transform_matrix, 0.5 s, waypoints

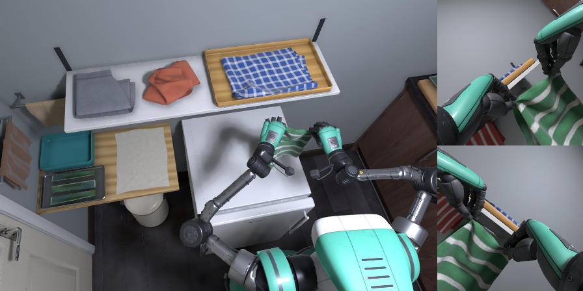R 520 -69 394, 75 2 -67, 66 7 74, 0, tips 15 38 126, 21 50 125, 4 48 126, -13 47 121, -28 49 110. L 556 53 393, 62 -41 -67, -53 41 -74, 0, tips 14 -41 124, 21 -54 127, 4 -50 124, -12 -47 121, -28 -49 109. Base. Camera 19 432 1360, 45 -13 -88, -19 -98 4
right matrix: -0.059 0.664 0.746 0.520 0.997 0.069 0.017 -0.069 -0.040 0.745 -0.666 0.394; gripper: 0.000; thumb: 0.015 0.038 0.126; index: 0.021 0.050 0.125; middle: 0.004 0.048 0.126; ring: -0.013 0.047 0.121; little: -0.028 0.049 0.110
left matrix: -0.572 -0.533 0.623 0.556 -0.819 0.406 -0.405 0.053 -0.037 -0.742 -0.669 0.393; gripper: 0.000; thumb: 0.014 -0.041 0.124; index: 0.021 -0.054 0.127; middle: 0.004 -0.050 0.124; ring: -0.012 -0.047 0.121; little: -0.028 -0.049 0.109
base: 0.000 0.000 0.000

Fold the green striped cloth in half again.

right matrix: 0.113 0.665 0.738 0.514 0.993 -0.047 -0.110 -0.060 -0.038 0.745 -0.666 0.345; thumb: 0.016 0.053 0.121; index: 0.020 0.045 0.124; middle: 0.005 0.043 0.124
left matrix: -0.704 -0.454 0.546 0.571 -0.709 0.492 -0.505 0.055 -0.040 -0.743 -0.668 0.344; thumb: 0.016 -0.052 0.121; index: 0.020 -0.044 0.123; little: -0.028 -0.050 0.109
